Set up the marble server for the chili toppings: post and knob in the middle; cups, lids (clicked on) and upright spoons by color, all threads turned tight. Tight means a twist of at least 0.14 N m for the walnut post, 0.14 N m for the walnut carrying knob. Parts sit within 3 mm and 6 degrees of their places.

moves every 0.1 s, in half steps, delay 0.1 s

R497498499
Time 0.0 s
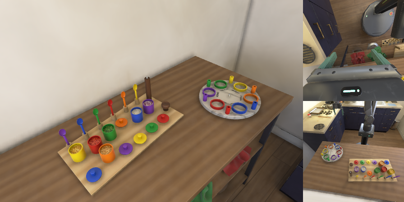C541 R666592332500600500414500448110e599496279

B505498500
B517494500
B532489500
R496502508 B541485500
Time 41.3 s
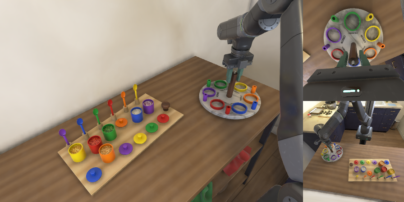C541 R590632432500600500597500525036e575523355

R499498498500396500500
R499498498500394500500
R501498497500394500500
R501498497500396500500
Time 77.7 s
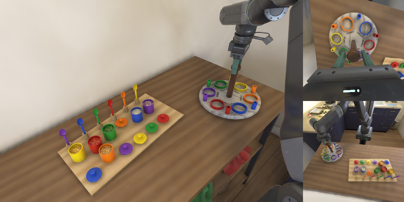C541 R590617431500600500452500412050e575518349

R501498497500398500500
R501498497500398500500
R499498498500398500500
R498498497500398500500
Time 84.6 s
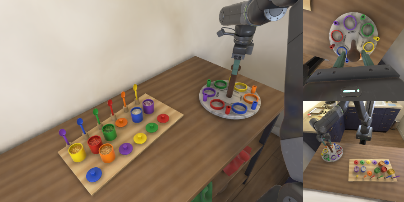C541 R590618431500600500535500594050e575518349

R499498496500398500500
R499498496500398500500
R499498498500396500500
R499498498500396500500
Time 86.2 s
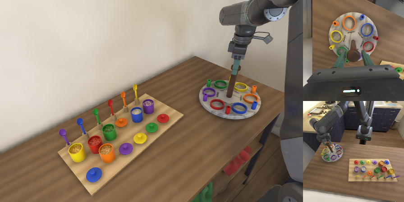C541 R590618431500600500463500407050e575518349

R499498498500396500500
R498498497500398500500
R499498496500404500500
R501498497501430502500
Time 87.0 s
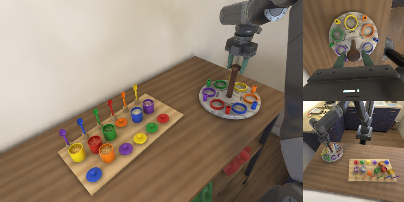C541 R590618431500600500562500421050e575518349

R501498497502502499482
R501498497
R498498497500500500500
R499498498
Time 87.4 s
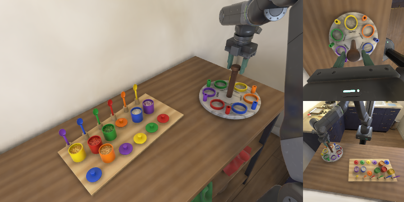C541 R590618431500600500561500421050e575518349

hold
hold
R501498497500506500500
R501498497500542500500
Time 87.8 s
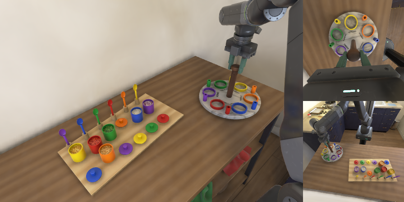C541 R589618431500600500561500421038e575518350

R501498497502580499500
R501498497502596499500
R501498497500598500500
R501498497500600500500
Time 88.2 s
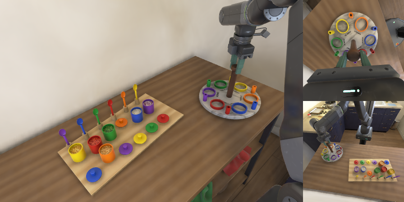C541 R589618431500600500507500400038e575518349

R501498497500600500500
R499498496500600500500
R499498496500600500500
R499498496500600500500
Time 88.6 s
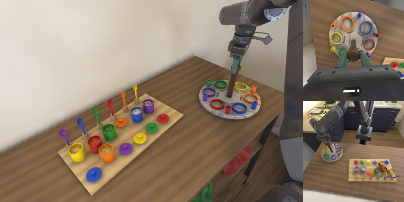C541 R589618431500600500437500423038e575518349

R499498496500600500500
R499498496499600498500
R499498496499598498500
R499498496500598500500
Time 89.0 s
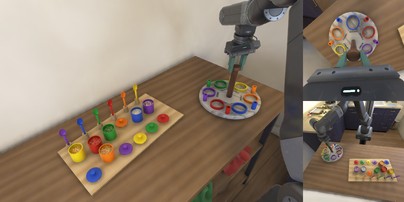C541 R590618432500600500401500487038e575518349

R499498496500600500500
R499498496500600500500
R498498494500600500500
R498498494500600500500
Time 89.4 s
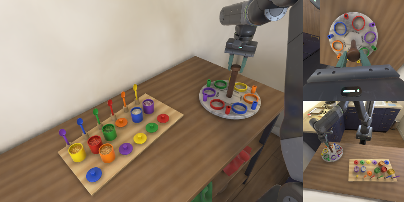C541 R590618432500600500419500558038e575518349

R497498495499600498500
R497498495500600500500
R497498495500598500500
R498498497498598501500
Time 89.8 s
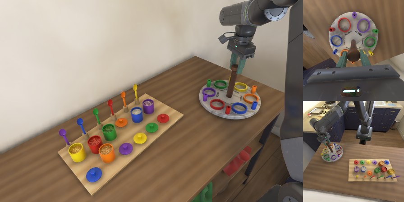C541 R590618431500600501481499598038e575518349

R498498497500598500500
R498498497500590500500
R498498497500578500500
R498498497500566500500
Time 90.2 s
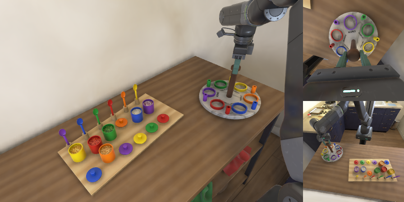C541 R590618431500600500548500588038e575518349

R496498498500558500500
R498498497500552500500
R499498496500546500500
R499498496500538500500
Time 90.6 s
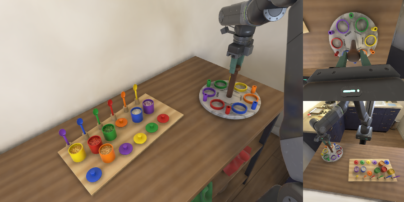C541 R590618431500600500579500561039e575518349

R499498496500530500500
R499498496500518500500
hold
hold
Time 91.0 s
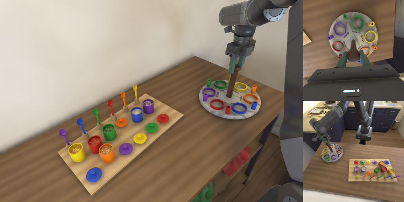C541 R590618431500600500589500546038e575518349

R498498497500502500512
hold
hold
hold
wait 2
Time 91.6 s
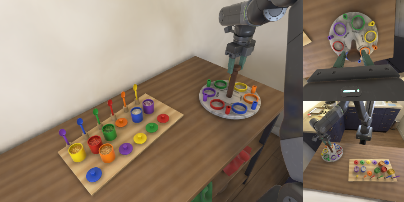C541 R589618431500600500589500545050e575518349

R501496497
R501482497
R499466498501498502500
R492452496500494500500
R481448494500488500514
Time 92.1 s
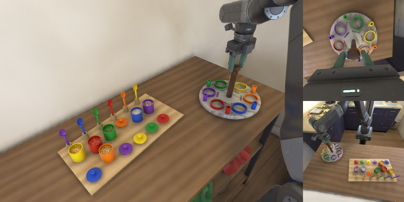C541 R589614431500600500589500546050e575517348

R458458492500482500500
R436474488500480500500
R417490484500474500500
R403496482500470500500
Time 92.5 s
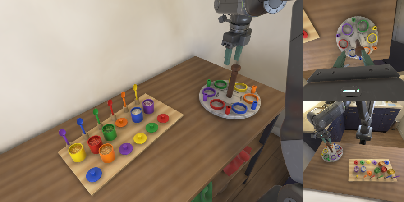C541 R581606430500600500583500556050e571514344

R397498481500470500500
R397498481500470500500
R395498482500468500500
R395498482501468502500
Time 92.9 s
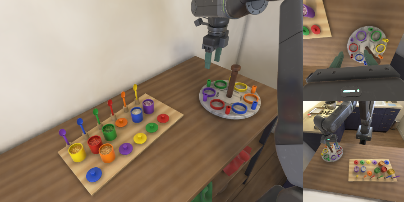C541 R559606427501600500568500573064e562512341

R397500481501470502500
R397502481500470500500
R397508481498468501500
R398514482498468501500
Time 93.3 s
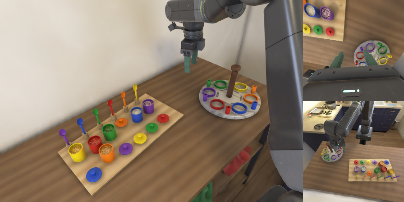C541 R536606423501600500548499587064e553513338

R401524483501470502500
R403532482501470502500
R408544483500468500500
R412554485500468500500
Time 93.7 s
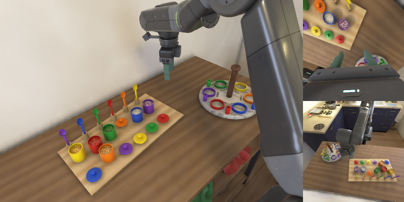C541 R514611420500600500526500596064e542517339

R421564487501470502500
R433572488499470503500
R452578490498472501500
R468578493500474500500
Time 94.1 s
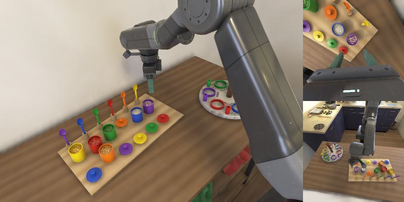C541 R496625417500600500503500600064e531525342

R485560496501482502500
R496540498501490502500
R501518497
hold
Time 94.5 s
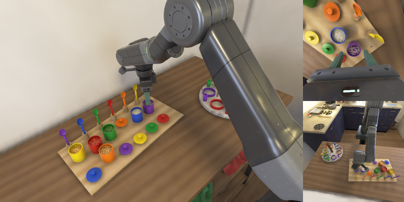C541 R492639416500600500488500599064e526531345

R502498499
hold
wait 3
R504498499
hold
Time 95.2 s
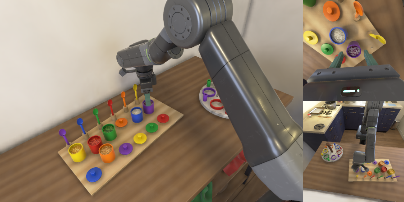C541 R492640416500600500488500599064e526531345

R502498499
hold
hold
R502510499500500500497
R500520500
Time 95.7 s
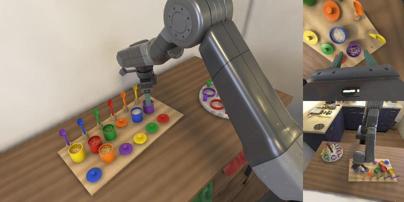C541 R492640416500600500488500599064e526531345

R500530500
R502534499
R502530499
R502520499500500500497
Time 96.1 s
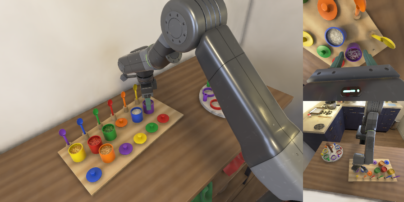C541 R492647416500600500488500599061e524534347

R502508499
R502502499
hold
R501498497500500500497
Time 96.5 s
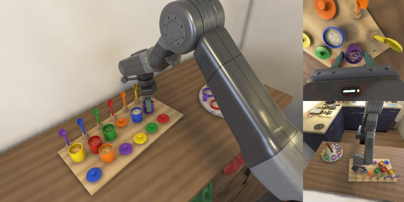C541 R492649416500600500488500599058e524536348

R501498497
R502498499500500500497
hold
R502500499501500502497
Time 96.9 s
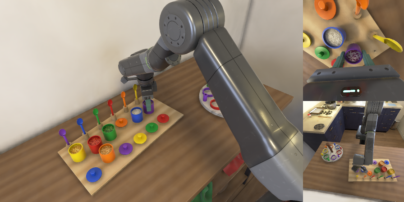C541 R492649416500600500488500599052e524536348

hold
R502496499
R504486499500498500500
R510470500
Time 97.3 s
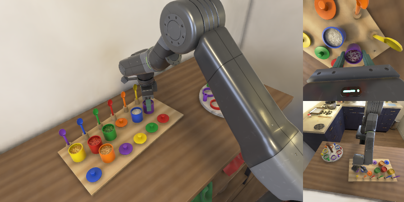C541 R492649416500600500488500599051e524536348

R529454507500496500500
R549444515500494500500
R570446520500492500500
R582454524500492500500
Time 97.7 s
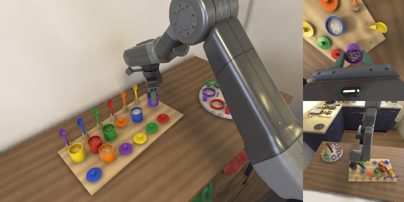C541 R500639419500600500484500599051e529531347

R591466527500492500500
R595476529500492500500
R597484528500492500500
R597490528499492498500
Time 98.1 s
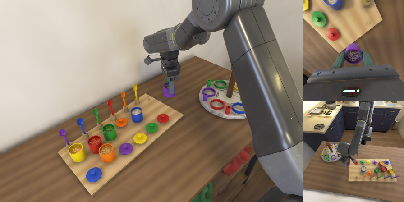C541 R520632425499600500478500598051e540526348

R597494528501492497500
R597496528502492499500
R599496527500492500500
R597498528500492500500
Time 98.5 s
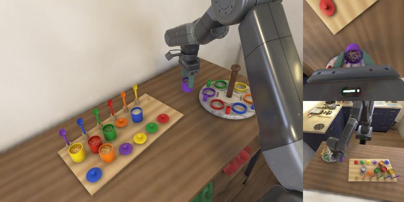C541 R541632432500600500472500596051e550525352

R594502528500492500500
R589508527500492500500
R574524520502494499500
R556538515502494499500
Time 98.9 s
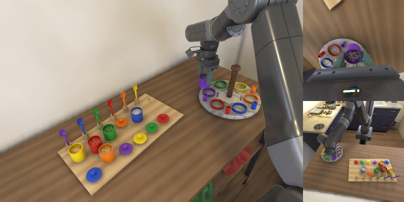C541 R561633438500600500466500594051e560527357

R532540507
R514532503500498500500
R502516499
hold
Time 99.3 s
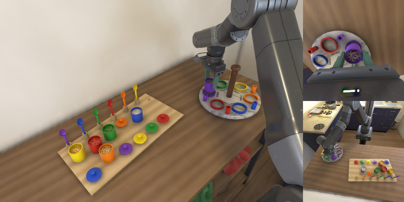C541 R568642440500600500464500593051e564532362

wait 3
R498498497
R497496495
hold
hold
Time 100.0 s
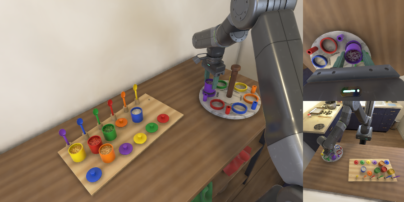C541 R567642440500600500464500593051e563532362

hold
R499500498
R501506497
R501508497
